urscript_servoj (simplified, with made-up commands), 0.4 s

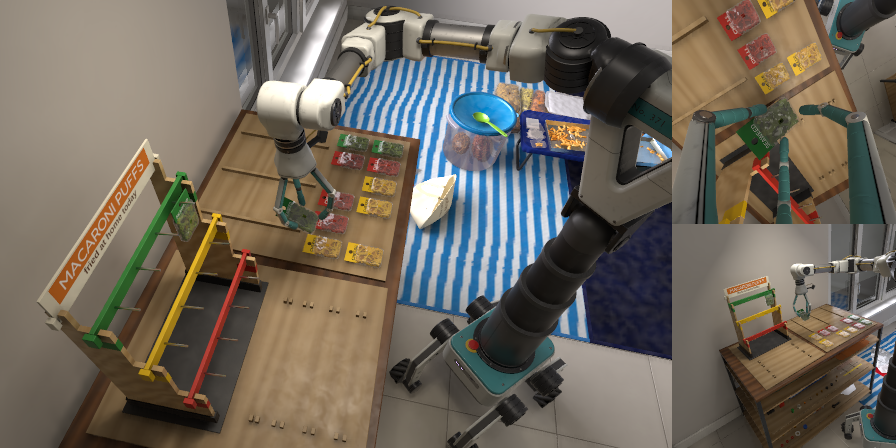R joints 64 65 -61 106 88 -98 -36, 512 -379 220, -10 10 -99, 27 96 7, 58, tips 0 -36 199, 29 17 199, -32 19 200. Torso joints 443. Base. Camera 844 189 1020, -37 -50 -79, -83 55 4
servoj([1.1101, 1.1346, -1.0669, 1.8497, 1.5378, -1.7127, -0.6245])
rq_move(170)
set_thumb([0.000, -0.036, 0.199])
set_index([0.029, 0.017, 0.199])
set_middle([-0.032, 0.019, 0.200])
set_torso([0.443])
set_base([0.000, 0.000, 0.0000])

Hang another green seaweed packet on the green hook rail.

servoj([1.2503, 0.8875, -1.1689, 1.8219, 1.2679, -1.7643, -0.4548])
rq_move(192)
set_thumb([0.000, -0.034, 0.198])
set_index([0.028, 0.016, 0.199])
set_middle([-0.030, 0.016, 0.199])
set_torso([0.442])
set_base([0.000, 0.000, 0.0003])
